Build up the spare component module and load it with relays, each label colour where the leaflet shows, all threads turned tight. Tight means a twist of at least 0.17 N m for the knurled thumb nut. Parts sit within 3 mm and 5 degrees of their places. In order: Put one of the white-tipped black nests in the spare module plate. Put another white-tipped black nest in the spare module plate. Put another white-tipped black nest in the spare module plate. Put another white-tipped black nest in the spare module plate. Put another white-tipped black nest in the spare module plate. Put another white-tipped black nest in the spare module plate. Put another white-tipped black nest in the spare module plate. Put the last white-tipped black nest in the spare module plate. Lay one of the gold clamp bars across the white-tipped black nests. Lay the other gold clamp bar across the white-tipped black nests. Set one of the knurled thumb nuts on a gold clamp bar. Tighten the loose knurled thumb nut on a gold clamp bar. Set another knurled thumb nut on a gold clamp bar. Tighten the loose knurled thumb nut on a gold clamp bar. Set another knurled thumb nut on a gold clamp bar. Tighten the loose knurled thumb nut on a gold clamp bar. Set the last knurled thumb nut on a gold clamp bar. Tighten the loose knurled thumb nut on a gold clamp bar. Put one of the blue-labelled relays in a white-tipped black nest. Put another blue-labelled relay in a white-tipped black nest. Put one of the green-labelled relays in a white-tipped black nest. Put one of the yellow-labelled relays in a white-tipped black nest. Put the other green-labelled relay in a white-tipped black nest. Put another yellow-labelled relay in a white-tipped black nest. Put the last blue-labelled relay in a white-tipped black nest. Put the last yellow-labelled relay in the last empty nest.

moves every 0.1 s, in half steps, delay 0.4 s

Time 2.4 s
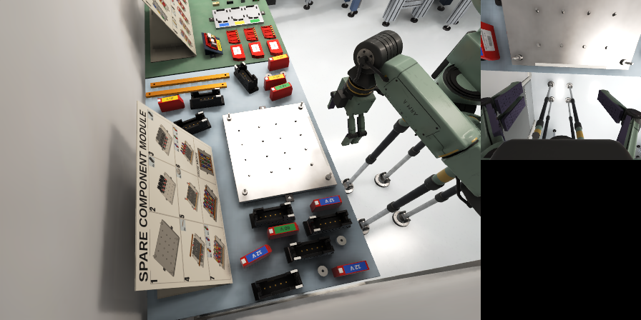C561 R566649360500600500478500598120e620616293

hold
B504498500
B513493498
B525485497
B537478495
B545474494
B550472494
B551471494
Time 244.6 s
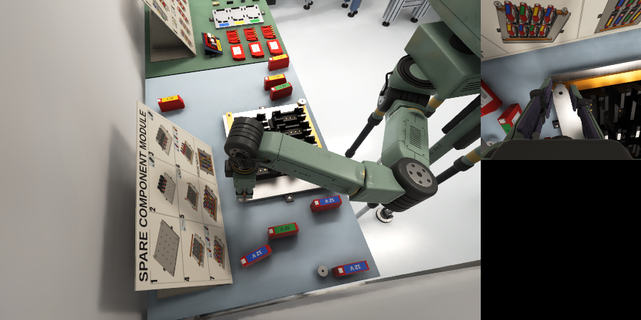C561 R497666318500600501501499600030e583628303

R500500500502386501500
R500500500502388501500
R500500500502390499500
R500500500501388498500
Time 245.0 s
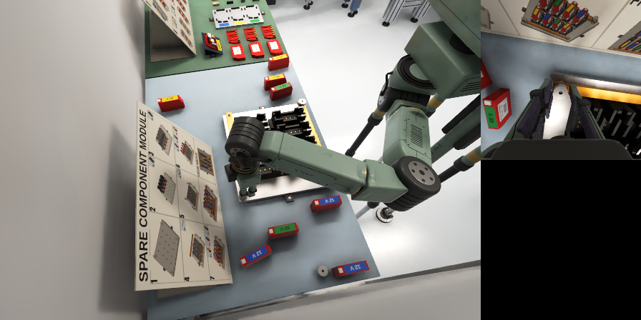C561 R497666318499600500457499590029e584627303

R500498500500388500500
R500500500500390500500
R500500500502396501490
R500500500502434501500
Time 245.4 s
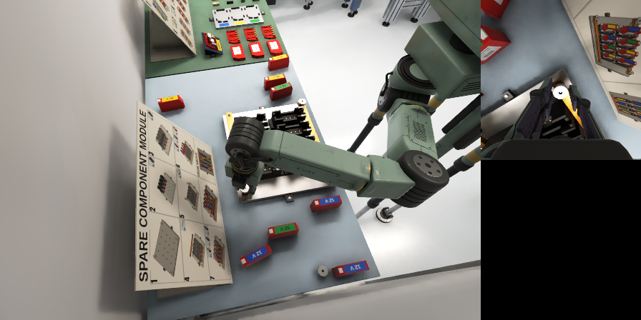C561 R497666318499600501404499526029e585622304

R500498500500478500500
hold
R500500500500506500500
R500500500500540500500
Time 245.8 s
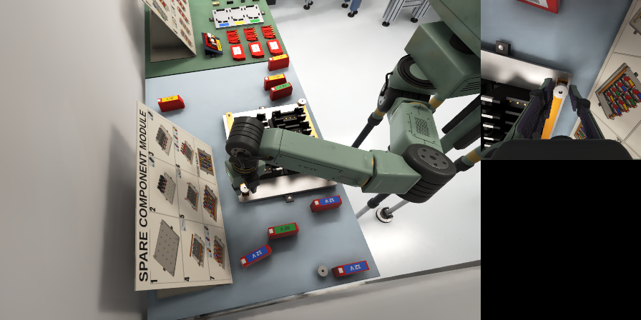C561 R497666318499600501413499451027e586618305

R500500500500574500500
R500500500499590502500
R500500500499594502500
R498500499500590500500
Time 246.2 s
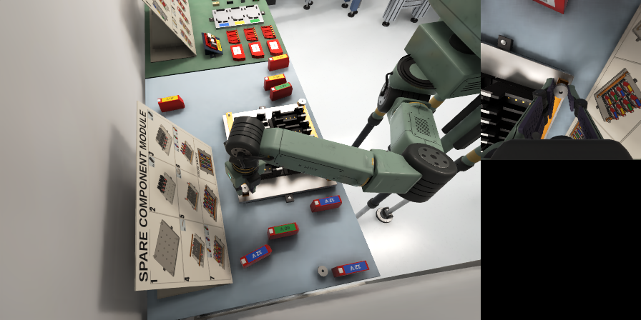C561 R497666318499600500412499452022e586618305

R498500499498592499500
R498500499499594502500
R498500499499588502500
R498500499499552502500
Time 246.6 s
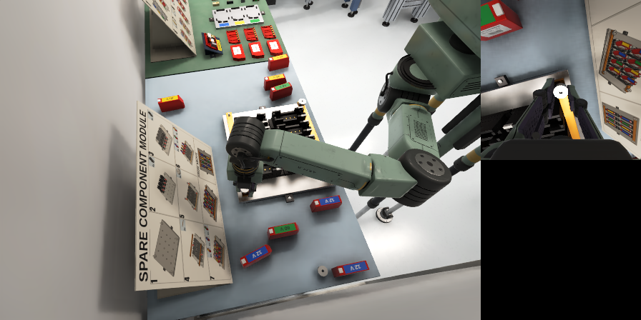C561 R498666318499600501402499518022e586621304

hold
R498500499500502500500
hold
R498500499500500500507
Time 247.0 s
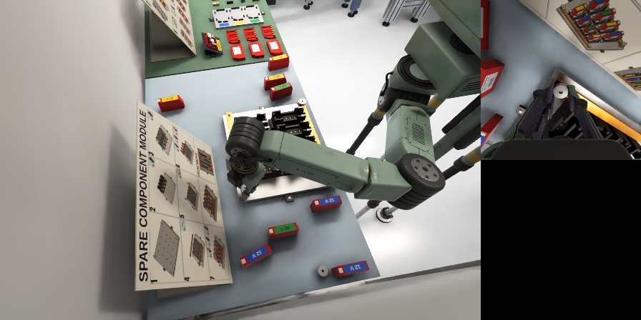C561 R498666318500600501432499574022e585625303

hold
hold
hold
R500500500499490502500
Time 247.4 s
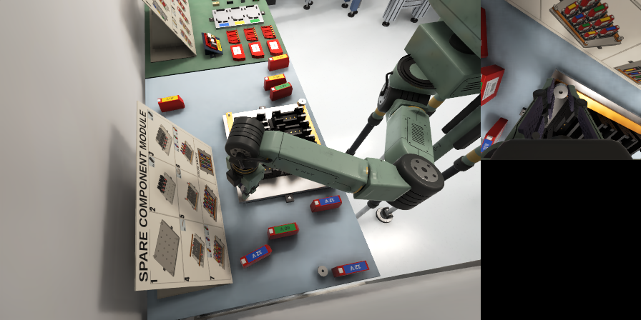C561 R498666318500600501435499576022e585625303

R500500500500450500500
R500500500500408500500
R500500500500390500500
R500500500502384501500
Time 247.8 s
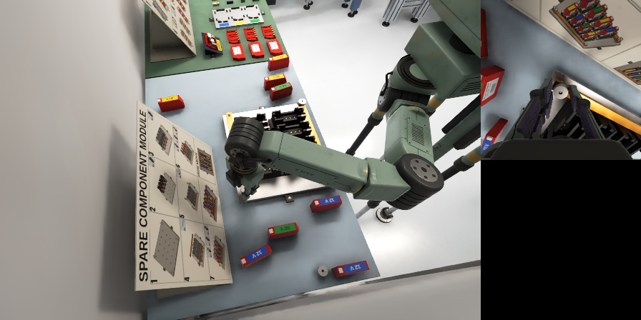C561 R497666318500600501434499575029e584625303

R500498500502382501500
R500500500501390498485
R500500500500432500500
R500500500500476500500
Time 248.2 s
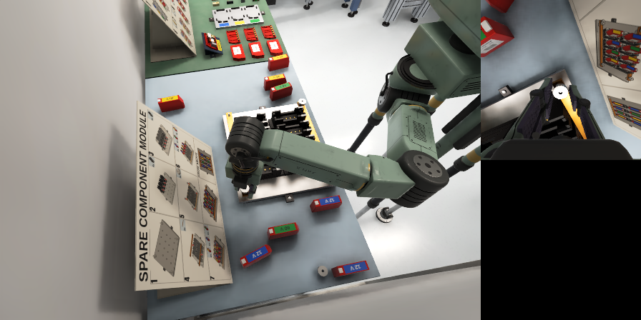C561 R497666318499600500404499528029e585623304

hold
hold
hold
hold
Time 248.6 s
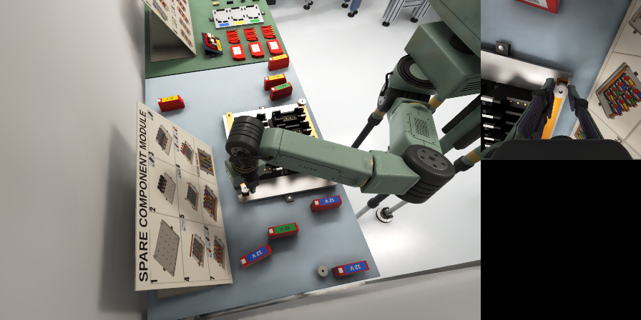C561 R497666319499600500410499456024e586619305

R500500500500500500490
R500500500500504500500
R500500500500526500500
R500500500500550500500
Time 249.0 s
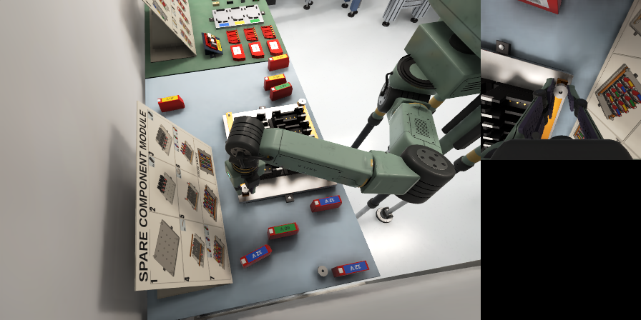C561 R497666318499600500411499455022e586619305

R500500500500562500500
R500500500500562500500
R500500500500556500500
R500500500500550500500
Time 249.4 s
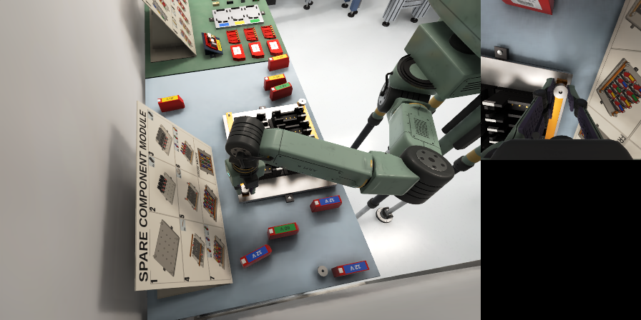C561 R497666318499600500405499468022e586619305

R500500500500548500500
R500500500500548500500
R500500500500550500500
R500498500498548499500
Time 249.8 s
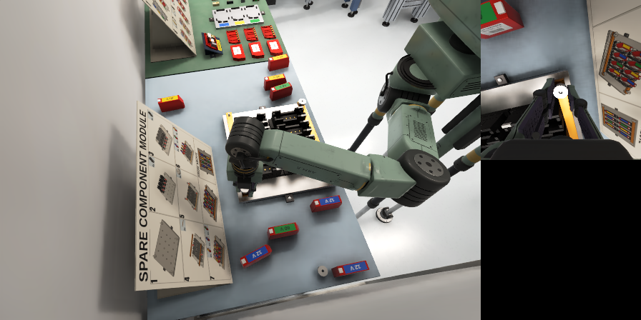C561 R497666318499600501401499512022e586622304

R500498500498548499500
R500498500499546502500
R500498500499528502500
hold
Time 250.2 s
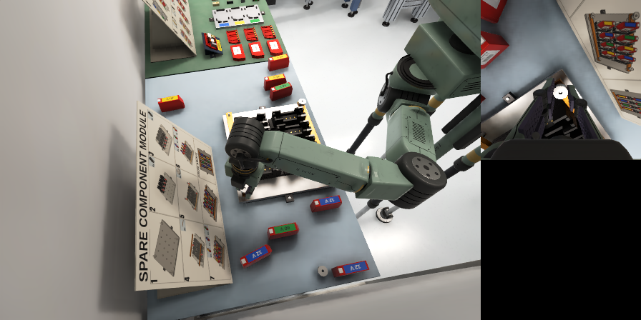C561 R497666318499600501411499546022e585624303

R498498499500502500500
hold
hold
R498498499500520500500
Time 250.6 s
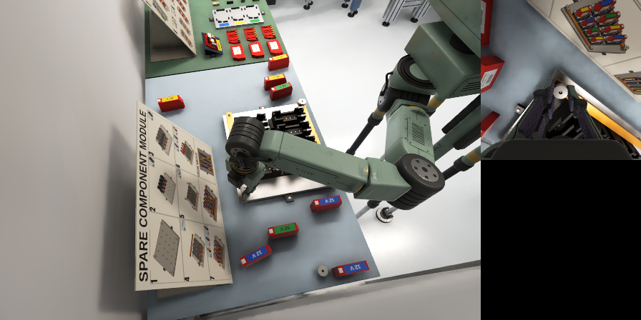C561 R498666318499600500425499566021e585625303

R498498499499540502500
R498498499499548502500
R498498499499546502500
R498498499499530502500
hold
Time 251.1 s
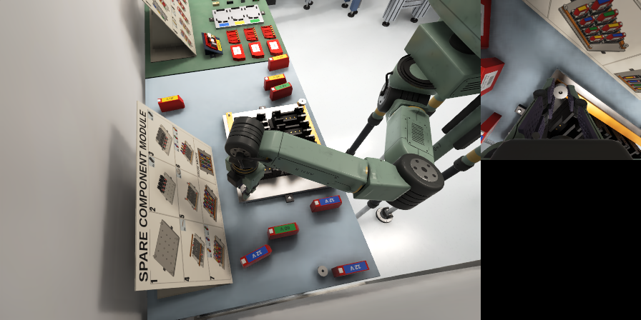C561 R498666318500600501430500571022e584625303

hold
R496500499500502500510
R496502499500502500509
R498504499
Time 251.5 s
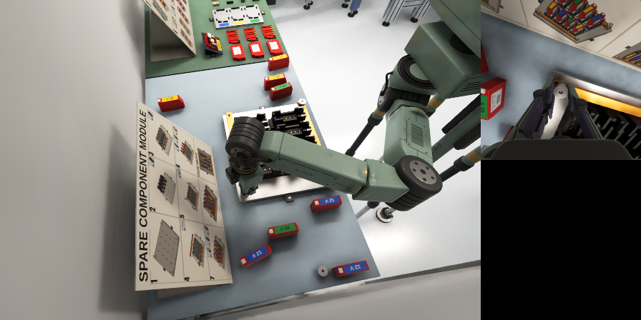C561 R498666318500600500452500588022e584627303

hold
hold
hold
hold
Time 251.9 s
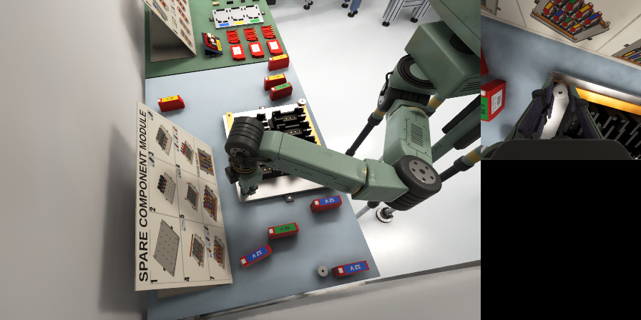C561 R498666319500600501454499589027e584627303

hold
R500468500500500500506
R504438495500494500500
R521432479499472502500
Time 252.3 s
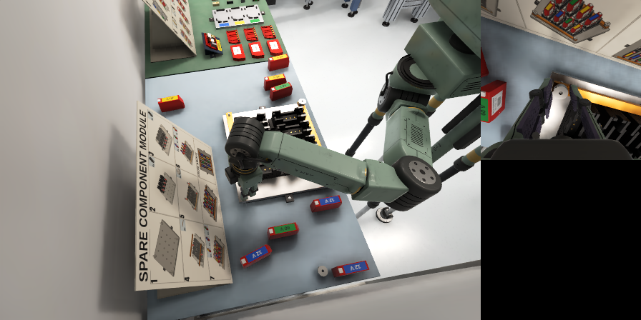C561 R497667318500600500454500589031e584627303

R539450461499448502500
R549472448498434501500
R554490443498428499500
R557500442499426502500e564482488
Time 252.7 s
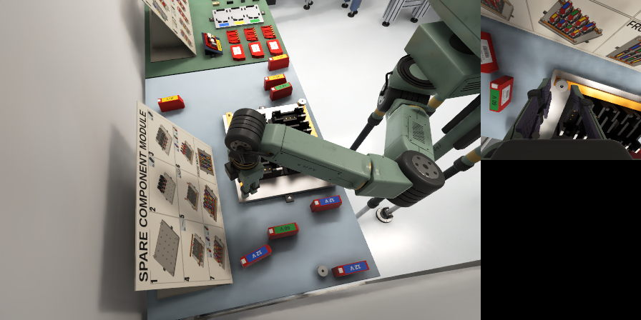C561 R498658317499600500450500587037e584623304

R557500442499424502500
R557500442499424502500
R554500443499426502500
R556500444499426504500
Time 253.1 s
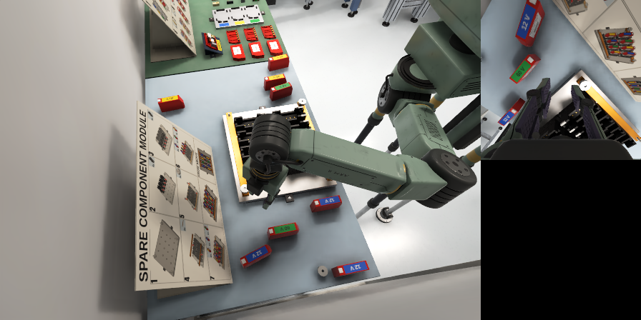C561 R509653306499600498414500552037e595618302

R556500444497426503500
R554500443499426504500
R554500443499426504500
R556500444499426504500
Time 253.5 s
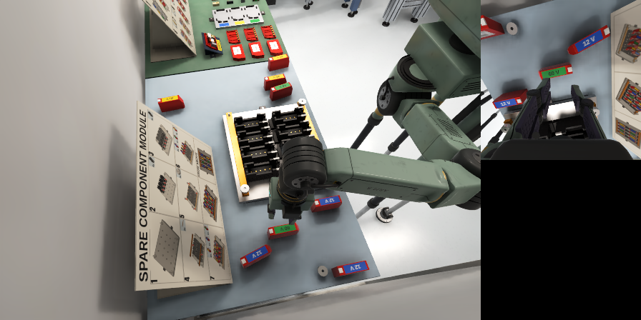C561 R522653293498600497400498497037e609615300

R554500443499426504500
R555504441500426506500e542512498
R551512446500432506500e540526493
R540530458499448504500
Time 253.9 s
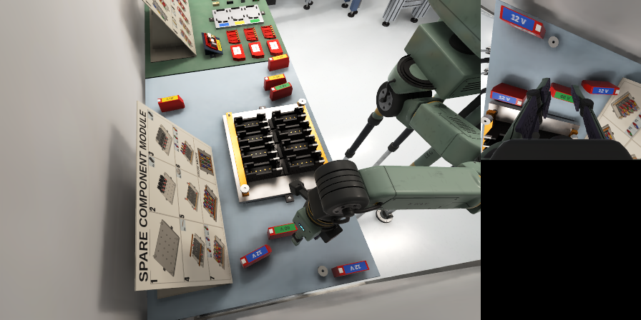C561 R534653281497600494418494443037e621613301

R520540475499470502500
R507528490500488500500
R503510497
R500500500498500499500
